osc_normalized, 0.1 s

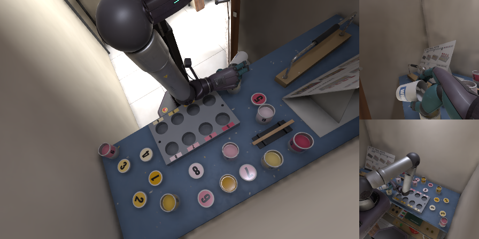R 347 191 119, -40 77 -50, 64 62 44, 44, tips 13 14 124, 24 75 126, 6 73 125, -9 40 60, -20 38 54. Base. Camera 733 -88 697, -47 -2 -88, 43 87 -25

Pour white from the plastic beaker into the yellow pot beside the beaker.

[0.000, 0.000, 0.000, 0.000, 0.000, 0.000, 0.38, 0.000, 0.000, 0.000, 0.000, 0.000, 0.000, 0.000, 0.000, 0.000, 0.000, 0.000, 0.000, 0.000, 0.000, 0.000, 0.000, 0.000, 0.000]
